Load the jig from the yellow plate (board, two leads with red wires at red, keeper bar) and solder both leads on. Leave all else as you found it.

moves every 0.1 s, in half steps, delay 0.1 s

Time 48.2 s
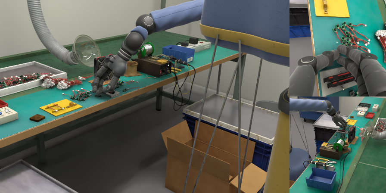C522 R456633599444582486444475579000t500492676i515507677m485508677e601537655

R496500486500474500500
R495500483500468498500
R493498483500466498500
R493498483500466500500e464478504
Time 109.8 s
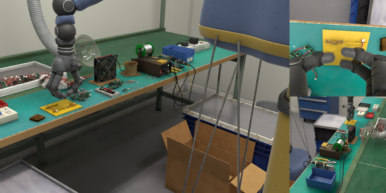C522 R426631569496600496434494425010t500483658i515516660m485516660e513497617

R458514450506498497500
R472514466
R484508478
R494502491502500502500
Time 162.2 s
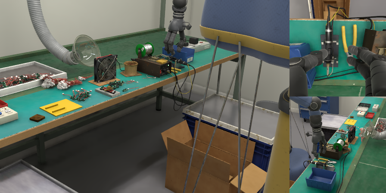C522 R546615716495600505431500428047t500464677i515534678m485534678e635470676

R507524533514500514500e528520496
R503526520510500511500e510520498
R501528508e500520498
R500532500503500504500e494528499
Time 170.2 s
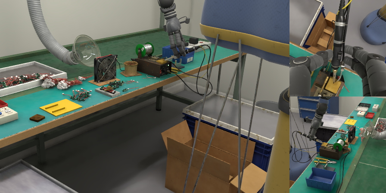C522 R550606668535593488468500405021t500479676i515522677m485524678e607461675

R494496499
R490496500
R486496502
R486496502
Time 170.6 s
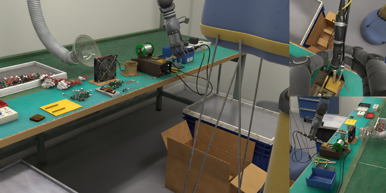C522 R549606669535593488468500405021t500479676i515522677m485524678e606461675

R488496502
hold
R499496496
R507496495
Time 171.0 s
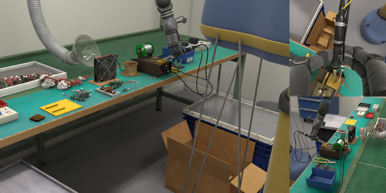C522 R546606670535593488468500405021t500479676i515522677m485524678e604461675

R513496494
R515494492
R513492492
R509486494
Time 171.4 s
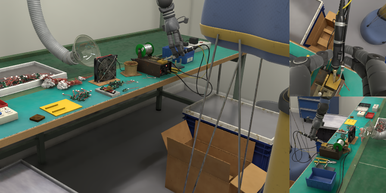C522 R548605669535593488468500405021t500479676i515522677m485524678e606461675

R505482495
R501480496
R499482496
hold
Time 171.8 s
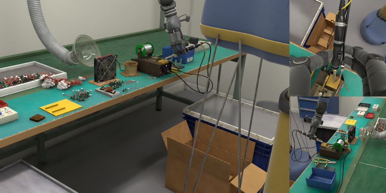C522 R550603668535593488468500405021t500479676i515522677m485524678e608460675

hold
hold
hold
hold
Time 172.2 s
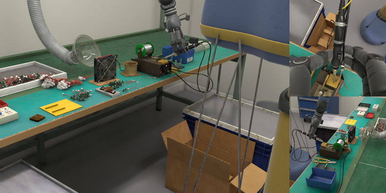C522 R550602668535593488468500405021t500479676i515522677m485524678e608459675

hold
hold
hold
hold
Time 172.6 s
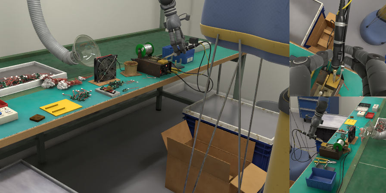C522 R550602668535593488468500405021t500479676i515522677m485524678e608459675

hold
hold
R502492498e498496500
R502486498e500494500
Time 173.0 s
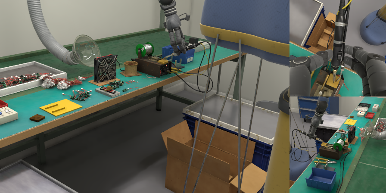C522 R550602668535593488468500405021t500479676i515522677m485524678e608459675

R503484504503502504500e514490502
R504486510506506509500
R509490519508508515500
R513498528509510521500
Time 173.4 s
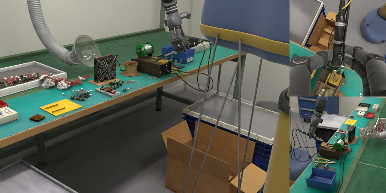C522 R550600670532594489466500406021t500479676i515522677m485524678e612457676

R514504536510512527500
R514510540513514530500
R513514544515514530500e616542494
R508516551513514528500e608548491
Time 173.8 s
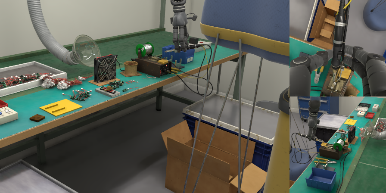C522 R552601678514599495458501409021t500479676i515521677m485524678e631458676

R502520564512514524500e578538492
R496522576511512519500e538522496
R489528585510512515500e512520498
R484530592508512511500
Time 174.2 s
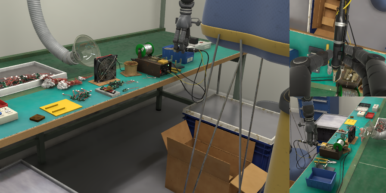C522 R552606692497600502449501414021t500479676i515521677m485524678e647465675

R483530596507514509500
R484530594507514509500
R487532583507512509500
R491530568507512509500
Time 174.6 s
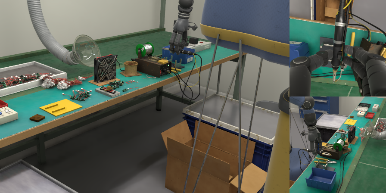C522 R549613712491599507441501420021t500479676i515521677m485524678e644470675

R491528548509510507500
R494524525507508505500e486520500
R496518511505506505500e494512499
R500510502505504503500
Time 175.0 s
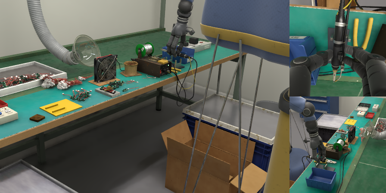C522 R547620723487598512435501424021t500479676i515521677m485524678e641474675

R502502498
hold
hold
hold
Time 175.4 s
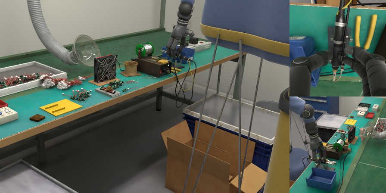C522 R547622724486598514433501425021t500479676i515521677m485524678e642475675

hold
hold
hold
hold
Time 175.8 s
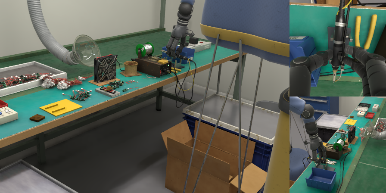C522 R547622724486598514433501425021t500479676i515521677m485524678e642475675

hold
R499498496
R499502496500500502500
R500504498
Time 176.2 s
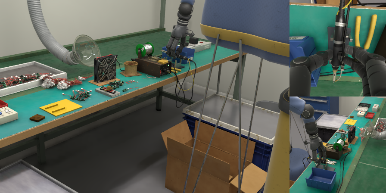C522 R547622724486598514433501425021t500479676i515521677m485524678e641475675

R500504498
R499504496
R499506496
R500504498502502502500t500522491i500481492
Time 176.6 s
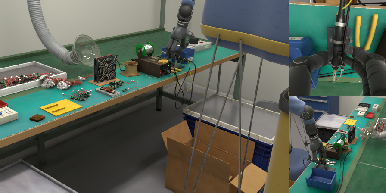C522 R547624724485598514433501425021t500479676i515521677m485524678e641476675

R500504498
R502504498
R499506496
R499506496500500502500
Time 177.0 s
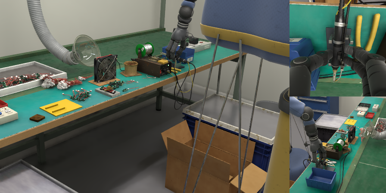C522 R547626724485598515433501426021t500478677i515521677m485524678e641478675

R499506496
R502504498
R500502498
R500502498
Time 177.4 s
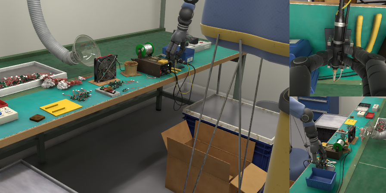C522 R547628724484598515433500426021t500478677i515521677m485524678e641479675

R500500498
R501500496
R501500496
R500500498
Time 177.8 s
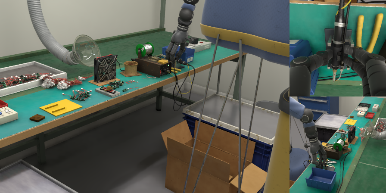C522 R547629724484597515433500426020t500479676i515520676m485523677e641479675

Rt500518492i500484494m500485495
hold
Rt500519492
hold
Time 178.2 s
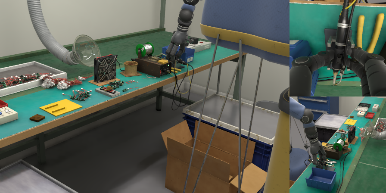C522 R547630724484598515433500426011t500483675i515517675m485518676e641480675

hold
Rt500510496i500492497m500492497
Rt500500499i500499500m500499500
Rt500498500i500501500m500501500
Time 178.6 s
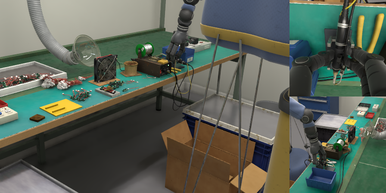C522 R547630724484597515433500426011t500483675i515517676m485518676e641480675

Rt500498500i500502500m500503500
Rt500497500i500504500m500504500
Rt500490500i500509500m500509500
Rt500485500i500515501m500513501
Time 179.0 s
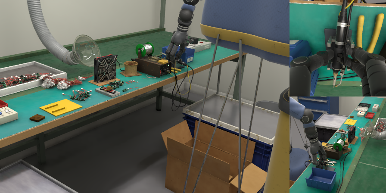C522 R547630724484597515433500426018t500480676i515520676m485521676e641480675

Rt500488501i500511502m500513502
Rm500507501
Rm500502501
R501494496t500499500i500501500
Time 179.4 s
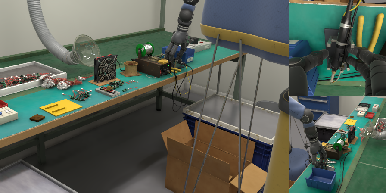C522 R547630724484598515433500426045t500466676i515533678m485534678e641480675

R501486496
R500472498
R500458498
R499452494497500496500
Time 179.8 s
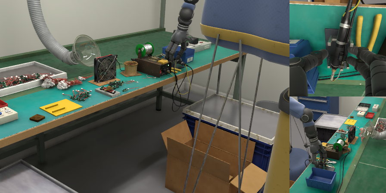C522 R547627724484597515433500426046t500465676i515534678m485534678e642479675

R494452487493502491500e478478503
R489456480488504486500e449478508
R484462474481504481500
R484470474481504481500
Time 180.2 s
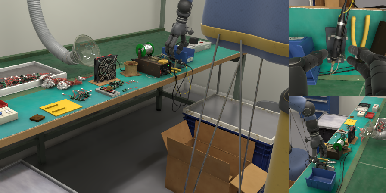C522 R546618722489599511432500427046t500465676i515534678m485534678e639473675

R486478478485504484500
R494486485491502491500
hold
R502494498500500498500
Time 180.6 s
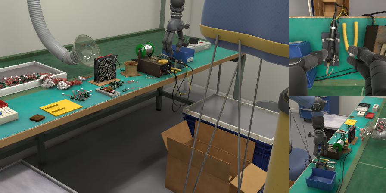C522 R544614717499600500430499428046t500465676i515534678m485534678e630471676

R500496498
hold
hold
hold
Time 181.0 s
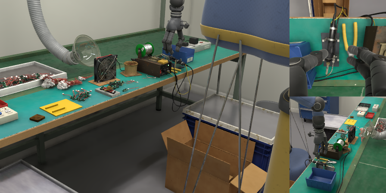C522 R544614717500600500430500428046t500465676i515534678m485534678e628471676

hold
hold
hold
R495500493503504504500
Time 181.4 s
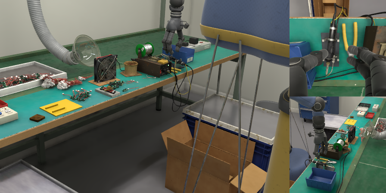C522 R544614717500600500430500428046t500465676i515534678m485534678e628471676

R488506490507508507500
R484514486514514510500
R479518485514516514500
R484518488512512510500
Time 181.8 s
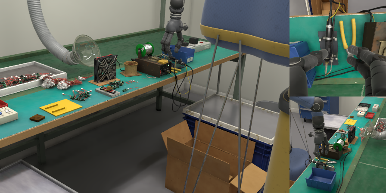C522 R541616716496600505426500433046t500465676i515534678m485534678e631473676

R491512493507506507500
R495510495
R500512498
R500512498
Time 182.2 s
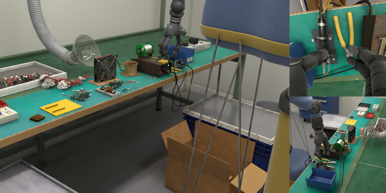C522 R539620715491599511422500437046t500465676i515534678m485534678e634476676

R500510498
R500506498
R500504498
Rt500499501
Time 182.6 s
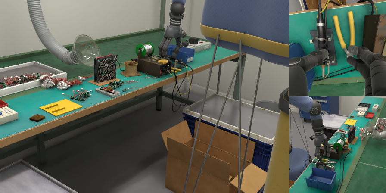C522 R539622715491599511422500437046t500465676i515534678m485534678e633477676

hold
hold
hold
Rt500498501
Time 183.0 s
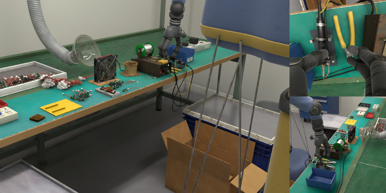C522 R539622715491599511422500437046t500465676i515534678m485534678e633477676

hold
hold
hold
hold
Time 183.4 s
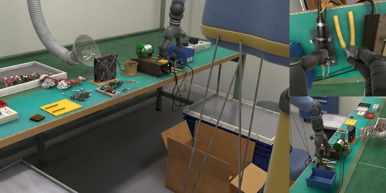C522 R539622715492599511422501437046t500465676i515534678m485534678e632477676

Rt500498501
hold
hold
hold
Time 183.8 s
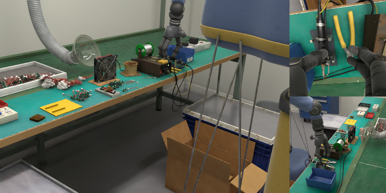C522 R539622715492599511422501437047t500464677i515534678m485534678e632477676

hold
hold
hold
hold
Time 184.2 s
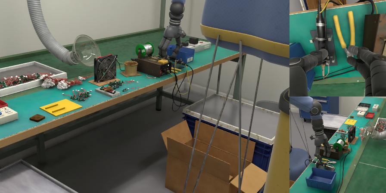C522 R539622715492599511422501437047t500464677i515534678m485534678e632477676

hold
hold
hold
hold
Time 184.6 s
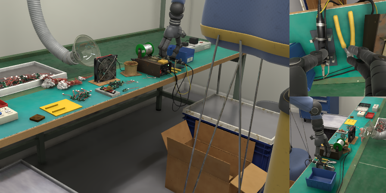C522 R539622715492599511422501437047t500464677i515534678m485534678e632477676

hold
hold
hold
hold
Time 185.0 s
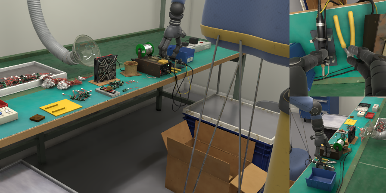C522 R539622715492599511422501437047t500464677i515534678m485534678e632477676

hold
hold
hold
Rt500499500
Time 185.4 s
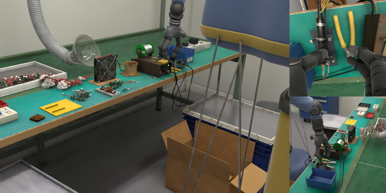C522 R539622715492599511422501437047t500464677i515534678m485534678e632477676

hold
hold
hold
R502500498t500500501
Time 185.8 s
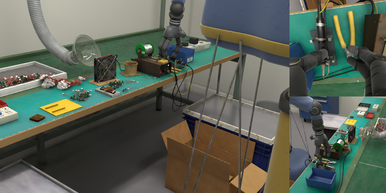C522 R539622715492599511422501437047t500464676i515534678m485534678e632477676

R502494498
R507488503e508492499
R511484508501500504500
R521484519505500505500
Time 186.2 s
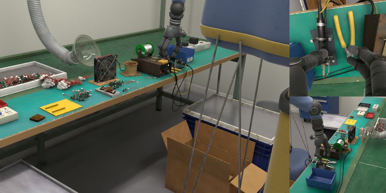C522 R539622716491599511422500437047t500464677i515534678m485534678e633476676

R528488526507500505500
R528494526507500505500
R522502521
R512512512503500504500t500500499
